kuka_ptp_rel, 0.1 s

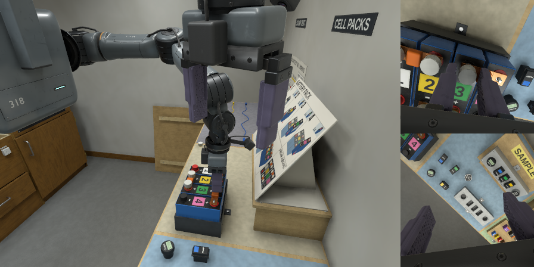R joints 133 12 -138 62 -78 55 -111, 603 -217 452, 2 6 -100, 85 -53 -2, 94. L joints 93 6 -111 68 -72 11 -21, 559 44 132, 0 0 -100, 11 -99 0, 30. Torso joints 774. Base. Camera 621 -468 563, -19 87 -45, 98 20 -2

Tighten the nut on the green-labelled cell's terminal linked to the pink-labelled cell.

R: PTP_REL {A1 -0.32, A2 0.56, A3 0.62, A4 0.71, A5 0.35, A6 -0.90, A7 0.66}
L: PTP_REL {A1 -0.62, A2 -0.02, A3 0.14, A4 -0.16, A5 0.21, A6 -0.71, A7 12.95}
SET_torso({t1 4.5})
